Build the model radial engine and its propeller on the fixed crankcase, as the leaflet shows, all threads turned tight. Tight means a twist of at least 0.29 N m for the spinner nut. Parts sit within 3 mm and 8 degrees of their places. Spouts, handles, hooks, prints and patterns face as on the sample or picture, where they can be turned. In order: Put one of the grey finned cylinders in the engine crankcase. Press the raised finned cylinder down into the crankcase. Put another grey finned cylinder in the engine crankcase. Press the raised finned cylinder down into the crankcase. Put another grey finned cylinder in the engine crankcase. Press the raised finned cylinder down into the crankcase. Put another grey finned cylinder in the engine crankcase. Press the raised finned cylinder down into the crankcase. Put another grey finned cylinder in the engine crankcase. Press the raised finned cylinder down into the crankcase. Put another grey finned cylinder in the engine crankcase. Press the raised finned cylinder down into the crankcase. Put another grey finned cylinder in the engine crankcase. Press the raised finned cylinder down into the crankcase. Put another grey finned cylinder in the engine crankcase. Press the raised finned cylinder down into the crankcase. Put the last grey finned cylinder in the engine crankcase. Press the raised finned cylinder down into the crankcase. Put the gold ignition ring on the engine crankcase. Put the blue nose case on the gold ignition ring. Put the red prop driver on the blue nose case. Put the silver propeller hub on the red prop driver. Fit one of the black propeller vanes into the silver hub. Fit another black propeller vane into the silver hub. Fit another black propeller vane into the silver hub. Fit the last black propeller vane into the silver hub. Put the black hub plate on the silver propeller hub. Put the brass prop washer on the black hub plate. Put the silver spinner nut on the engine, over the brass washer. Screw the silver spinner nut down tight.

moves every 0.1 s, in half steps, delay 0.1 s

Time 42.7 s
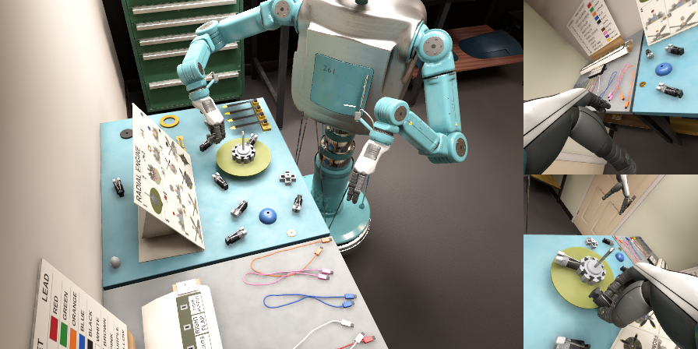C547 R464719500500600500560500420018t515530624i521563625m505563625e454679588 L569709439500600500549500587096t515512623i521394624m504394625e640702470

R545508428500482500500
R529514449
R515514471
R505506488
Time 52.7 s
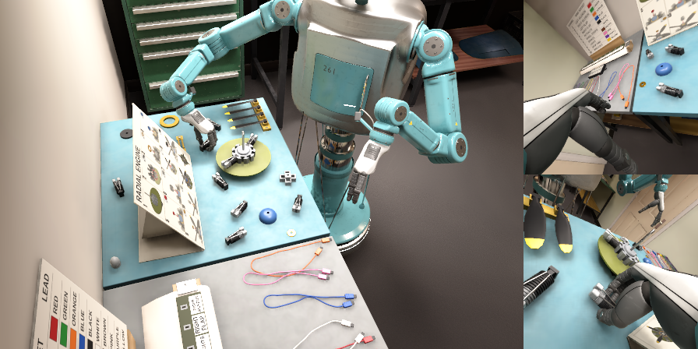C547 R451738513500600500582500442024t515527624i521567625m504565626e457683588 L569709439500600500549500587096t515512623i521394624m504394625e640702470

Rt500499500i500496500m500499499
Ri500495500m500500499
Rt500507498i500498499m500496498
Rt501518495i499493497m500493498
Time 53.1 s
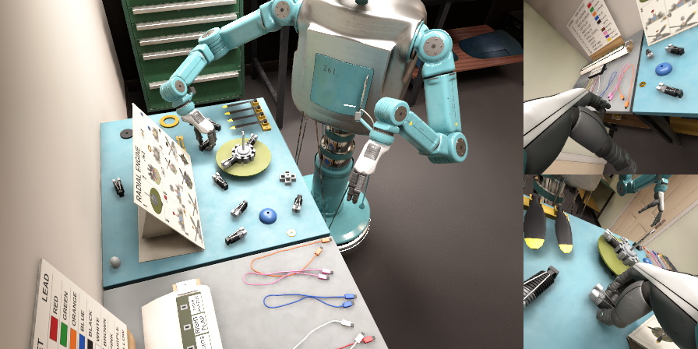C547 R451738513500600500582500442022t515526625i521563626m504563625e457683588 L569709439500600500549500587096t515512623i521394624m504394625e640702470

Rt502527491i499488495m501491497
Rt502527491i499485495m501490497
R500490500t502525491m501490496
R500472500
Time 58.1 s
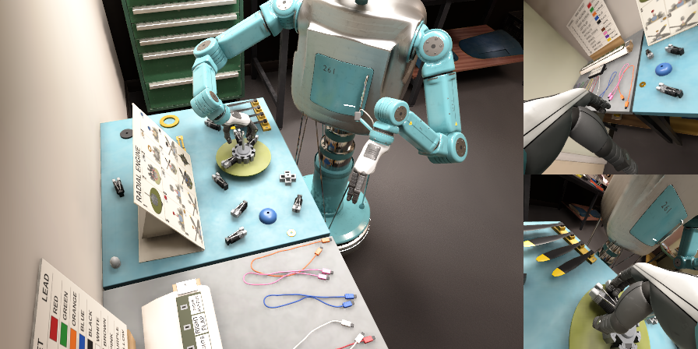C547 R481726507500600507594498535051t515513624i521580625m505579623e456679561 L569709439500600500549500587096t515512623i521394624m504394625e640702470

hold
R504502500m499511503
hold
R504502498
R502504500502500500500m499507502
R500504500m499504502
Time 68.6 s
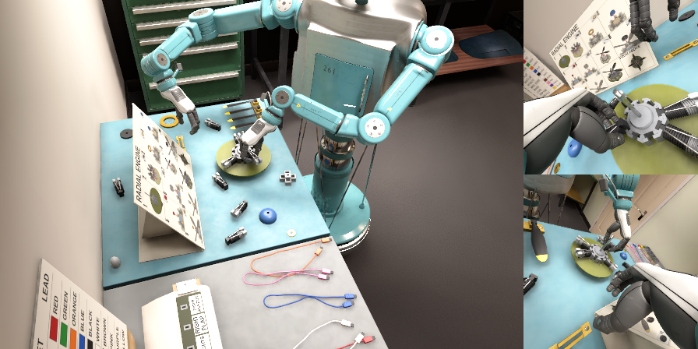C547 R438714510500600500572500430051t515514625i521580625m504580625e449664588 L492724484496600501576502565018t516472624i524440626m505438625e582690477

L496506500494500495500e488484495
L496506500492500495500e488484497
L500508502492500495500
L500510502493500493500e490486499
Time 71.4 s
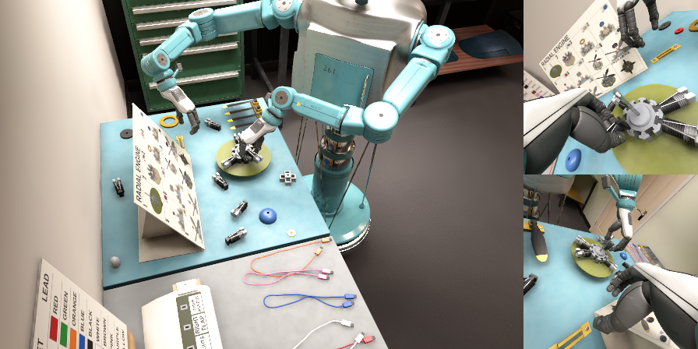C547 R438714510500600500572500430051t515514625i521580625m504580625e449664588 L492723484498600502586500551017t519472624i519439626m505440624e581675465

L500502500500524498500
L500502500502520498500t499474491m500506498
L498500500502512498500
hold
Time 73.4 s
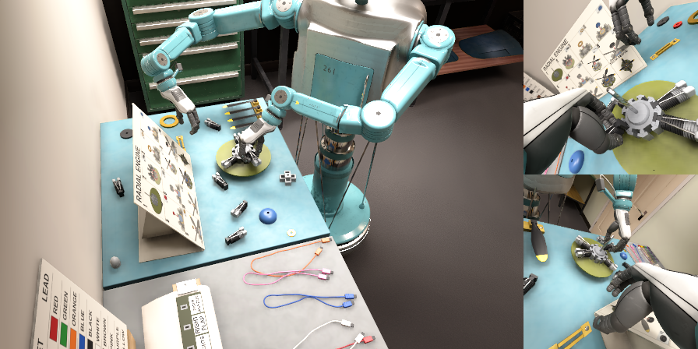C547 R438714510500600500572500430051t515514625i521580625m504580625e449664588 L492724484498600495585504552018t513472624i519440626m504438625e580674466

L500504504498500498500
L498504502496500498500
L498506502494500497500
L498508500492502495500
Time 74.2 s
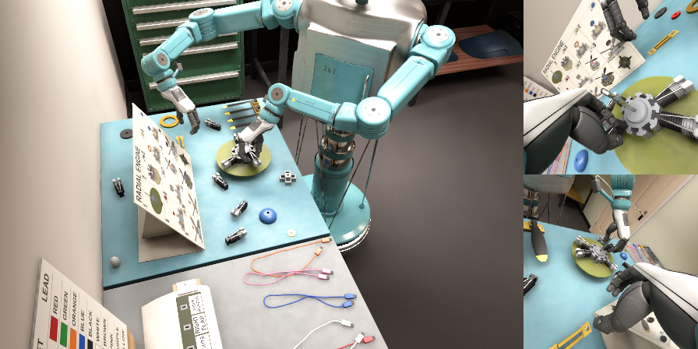C547 R438714510500600500572500430051t515514625i521580625m504580625e449664588 L492725484503599488586503551018t512472624i519440626m504438625e577673468

hold
L500502500502500502500
L500498500506500505500
L502496498508500505500
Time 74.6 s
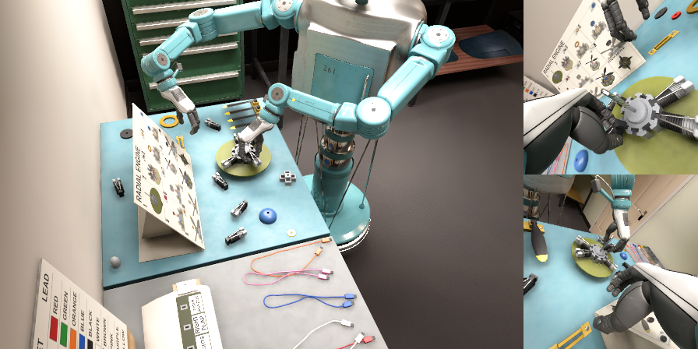C547 R438714510500600500572500430051t515514625i521580625m504580625e449664588 L492724484502599489586504552018t512472624i519440626m504438625e577673468

L502494498508500505500
L500490498507500507500
L500490500507500507500
hold
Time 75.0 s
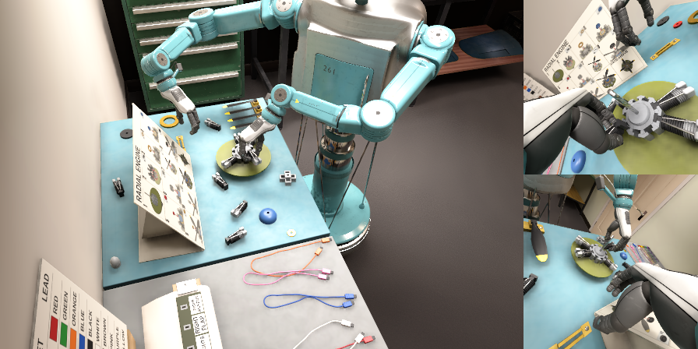C547 R438714510500600500572500430051t515514625i521580625m504580625e449664588 L492723484498600494585504552018t513472624i519440626m504439624e580674466

hold
hold
L500500500496496498500
L498500500494490495500
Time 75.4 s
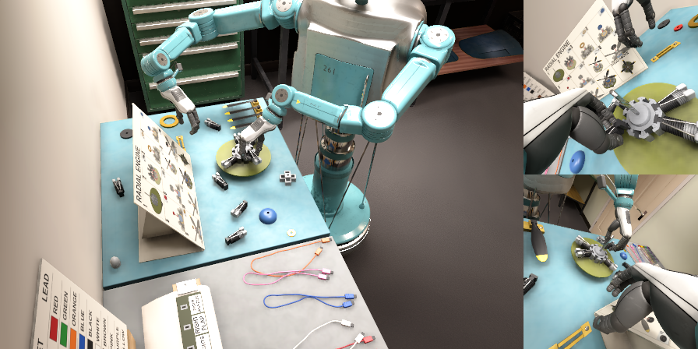C547 R438714510500600500572500430051t515514625i521580625m504580625e449664588 L492723484497600495585505552018t513472624i519440626m504439624e581674466

L498502502492488495500
L498504502492490495500
L500506502494492495500
L498508502496494496500
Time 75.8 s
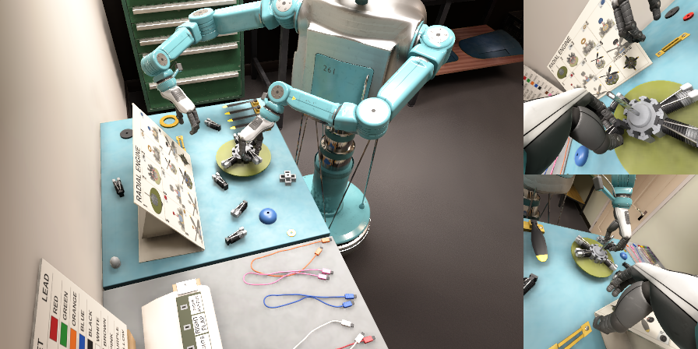C547 R438714510500600500572500430051t515514625i521580625m504580625e449664588 L492723484501600490581504558018t513472624i519440626m504439624e577674469

L498508500
L498506498498498498500
hold
L502500500498500500500
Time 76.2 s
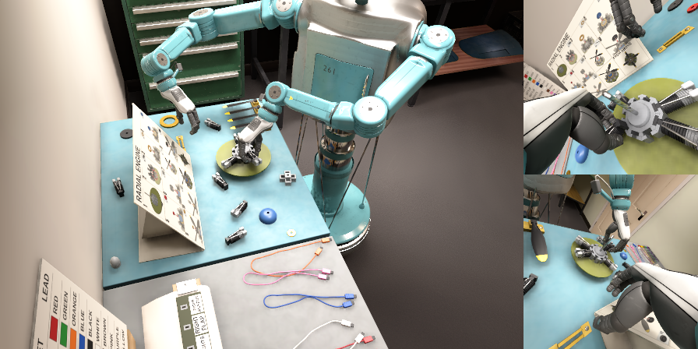C547 R438714510500600500572500430051t515514625i521580625m504580625e449664588 L492725484504599489580504560018t513472624i519440626m504439624e575674471

L504500502498500500500
L502502502498500498500
L500502502498500498500
L498502502
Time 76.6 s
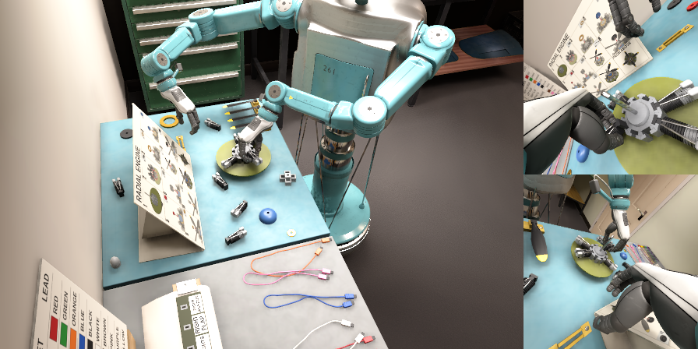C547 R438714510500600500572500430051t515514625i521580625m504580625e449664588 L492725484505599488580504560018t513472624i519440626m504439624e575674471

L498504502496500498500e491490505
L498504500492500495500e487490507
L498504500491500493500
L500506502492500495500e493508513
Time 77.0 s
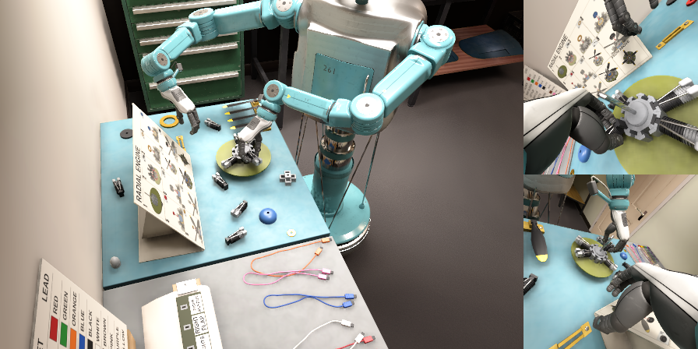C547 R438714510500600500572500430051t515514625i521580625m504580625e449664588 L492725484507598484580504560018t513472624i519440626m504439624e573673472

L500504500496500498500t504474492m501509496
L500504500
hold
hold
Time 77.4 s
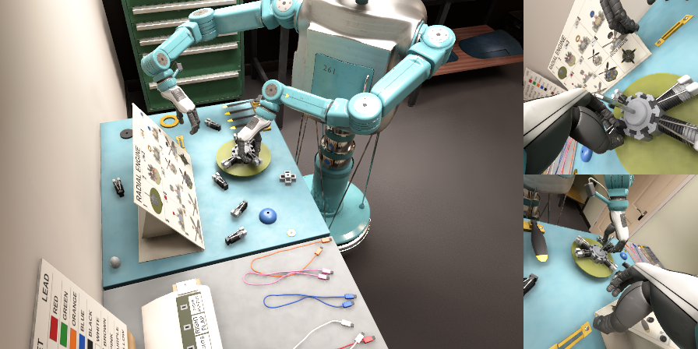C547 R438714510500600500572500430051t515514625i521580625m504580625e449664588 L492725484509598482580504560018t513473625i519440626m504439624e572673474

hold
Lt502486497i501510497m500505498
Lt500500499i500501500m500500501
Lt500501500i500499500m500499500
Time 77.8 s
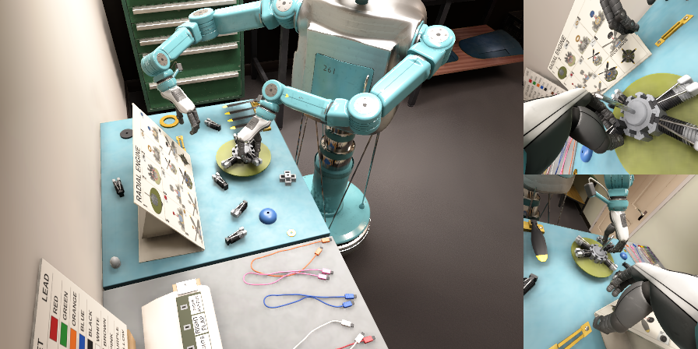C547 R438714510500600500572500430051t515514625i521580625m504580625e449664588 L492725484509598482580504560019t513474625i520440626m504439624e572673474

Lt500501500i499498500m500498500
Lt500501500i499498499m500498499
Lt500502500i499498500m500497500
Lt501507499i500489499m500492500
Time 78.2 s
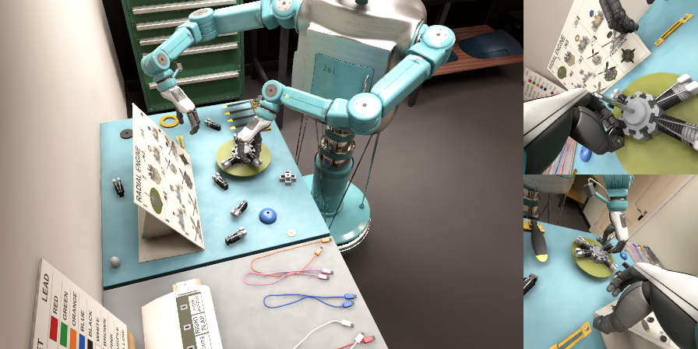C547 R438714510500600500572500430051t515514625i521580625m504580625e449664588 L492726484509598482580504560024t513476625i519437625m504437624e572674474

Lt501510500i502485500m500486501
Lt502510500i502485500m500486501
Lt501506500i502491500m500491500
Lt501502500m500496500
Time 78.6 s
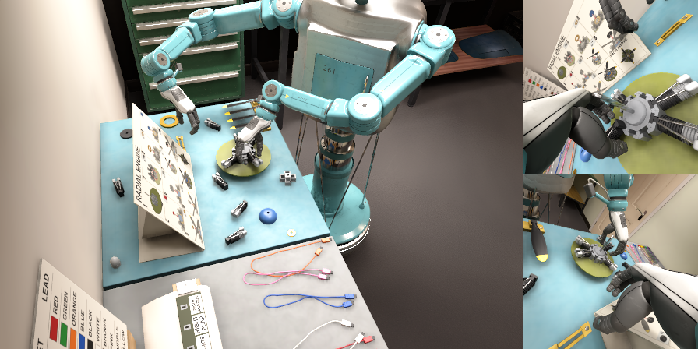C547 R438714510500600500572500430051t515514625i521580625m504580625e449664588 L492726484509598482580504560048t515486625i520422625m504422626e572674474

hold
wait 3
L500498500
hold
L500498500
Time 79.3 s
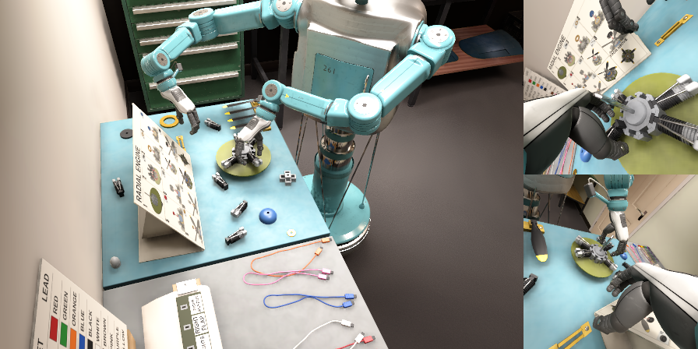C547 R438714510500600500572500430051t515514625i521580625m504580625e449664588 L492725484509598482580504560052t515487625i521420625m504420625e572673474

hold
L500498500
L500490500
L500474500
L498464500502500500500
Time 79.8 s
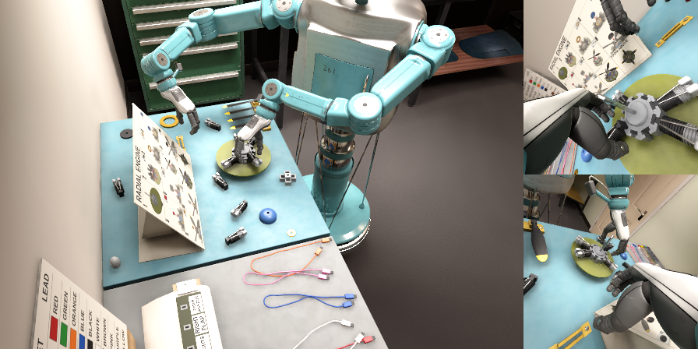C547 R438714510500600500572500430051t515514625i521580625m504580625e449664588 L492724484509598482580504560052t515487625i521420625m504420625e572673474

L494464497504500504500
L488474495509502509500
L483490492515502513500
L477500490520502518500
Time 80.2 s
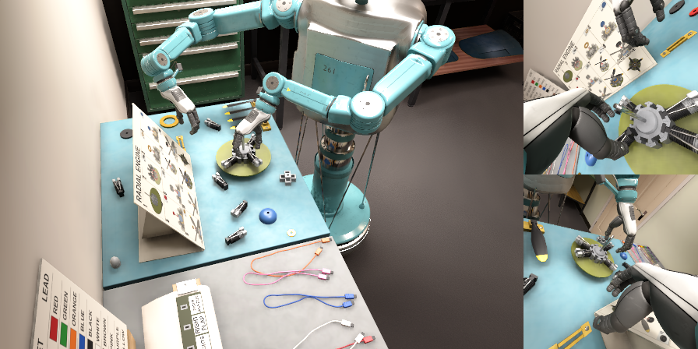C547 R438714510500600500572500430051t515514625i521580625m504580625e449664588 L490717484504599486580505559052t515487625i521420625m504420625e573671472

L475502490520502520500e517508486
L479504492519502516500e513500485
L484508494513502511500e509498489
L488514495509500509500e507502495
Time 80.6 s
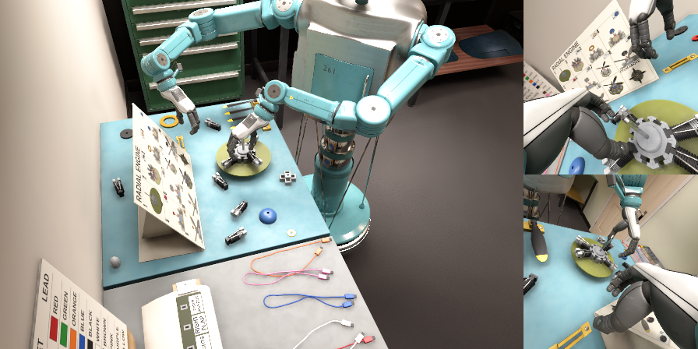C547 R438714510500600500572500430051t515514625i521580625m504580625e449664588 L484718483492600500580506559052t515487625i521420625m504420625e576672469

L492520497
L496522500
L500524502
L500524500
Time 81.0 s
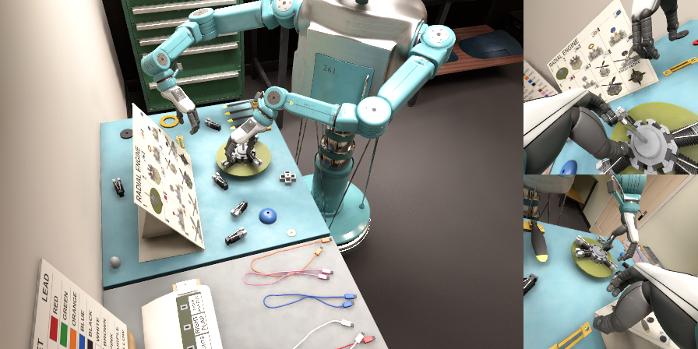C547 R438714510500600500572500430051t515514625i521580625m504580625e449664588 L483721482489599503580507559052t515487624i521420625m504420625e577673469

hold
hold
hold
L500514502
L502520502
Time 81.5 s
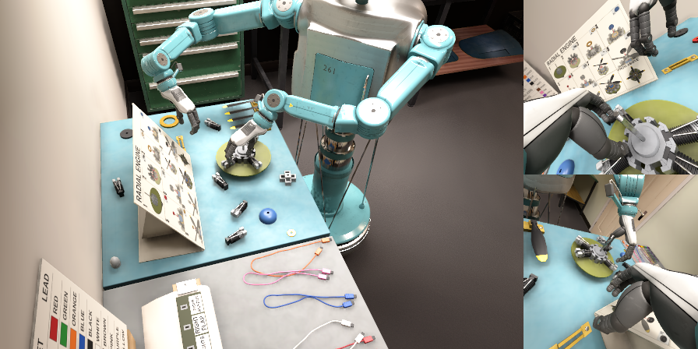C547 R438714510500600500572500430051t515514625i521580625m504580625e449664588 L483723482489599503580507559052t515487624i521420625m504420625e577674469

L502522500
L502522500
Lt502499500
L502522500
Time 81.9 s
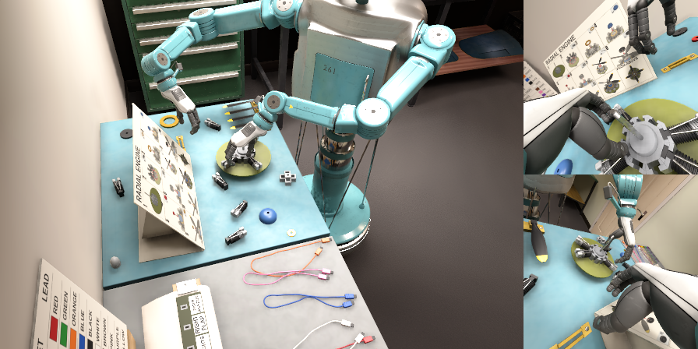C547 R438714510500600500572500430051t515514625i521580625m504580625e449664588 L483725483489599504580507559052t514487624i521420625m504420625e577675470

hold
hold
R490484495t501497500i500503500m500502500 L502508498
R479464490500502500500t501492500i500508500m500508500 L504490498
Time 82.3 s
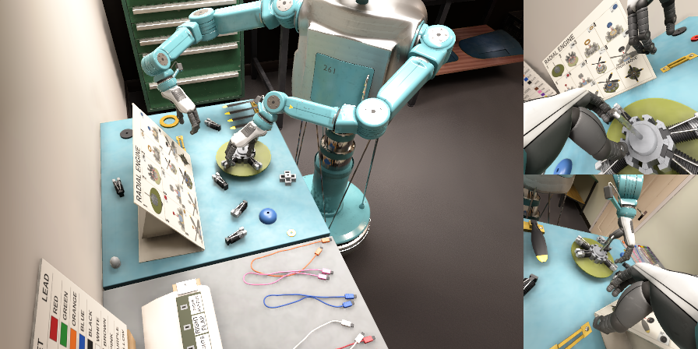C547 R438714510500600500572500430051t515514625i521580625m504580625e449664588 L483725483490599504580506559051t514486624i521420625m504420625e577675470

R469440483498510500500t500489500i500511500m500511500 L502466500t502501501
R464424482496520502500 L500440500t500501500e495468487
R458414482493534505500 L500416502498500498500e488438481
R456412482491546509500 L500396500498500496500t499500500e484414480
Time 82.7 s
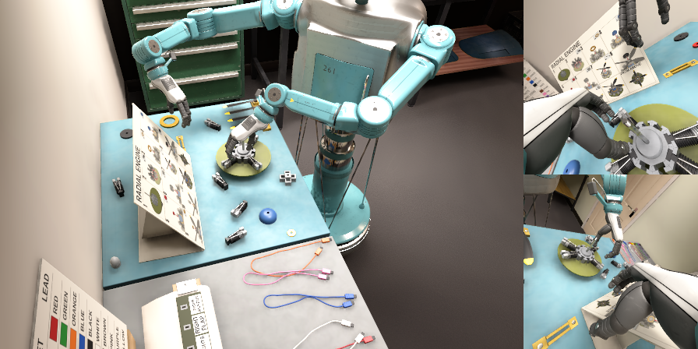C547 R431701506499600498564499423072t515503625i521591625m504591625e448661585 L483716482489599503580507560052t516487624i521420625m504420625e577672468

R458412480489550509500 L498386502499500494500e481398486
R458412480489552511500 L498380502499500494500e482390494
R458414480491554511500 L498380502497500492500e488386503
R458414480491554511500 L498380500497500492500e489384513
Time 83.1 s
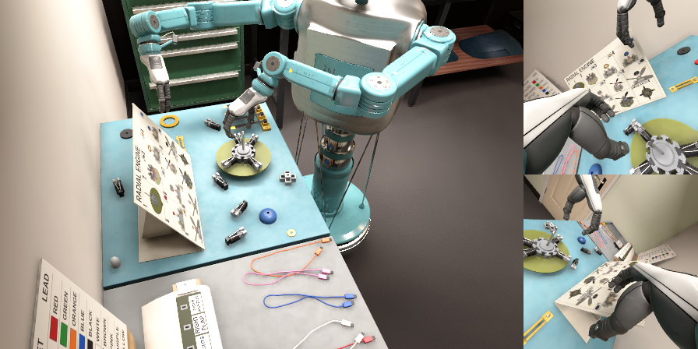C547 R422682502490599493532496405074t515502625i521591625m504591625e447655587 L483692483493600502580504559052t515487624i521420625m504420625e573652465

R460414478493554513500 L498382500499500492500e494386522
R460414476495554514500 L498382500499500494500e497392528
R458412476497552514500 L500390502498500496500e499412532
R458412478497548514500 L500404502500500496500e503426532
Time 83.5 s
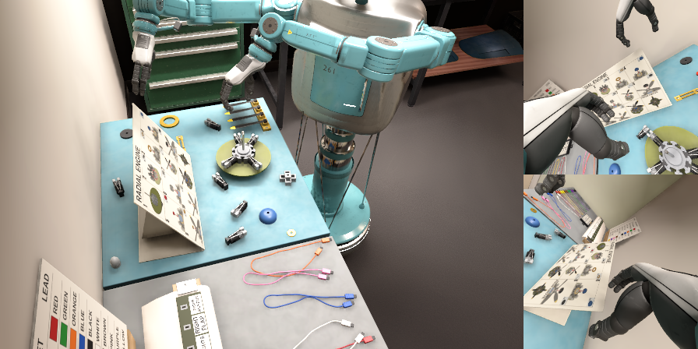C547 R413663497478597495493493400074t515502625i521591625m504591625e447651584 L483666482499600500580501559052t515487625i521420625m504420625e572628469

R458416478499536510500 L500428500500500498500e502448526
R460420480499524506500 L498450500e502472516
R471438485500512504500 L500476500e499488508
R481460490
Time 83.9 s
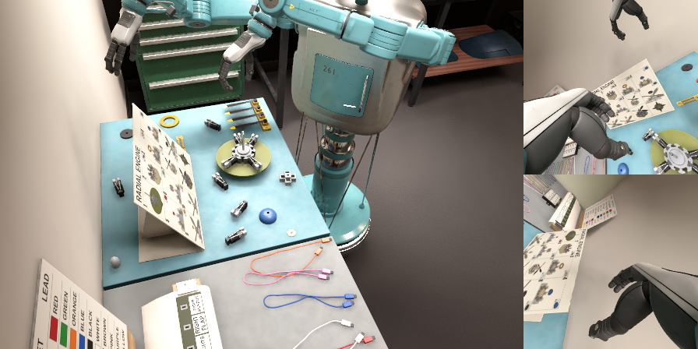C547 R404645493472596499470491405074t515502625i521591625m504591625e446644571 L483653483500600500580500559052t515487625i521420625m504420625e572616475

R488480495
hold
hold
hold
hold
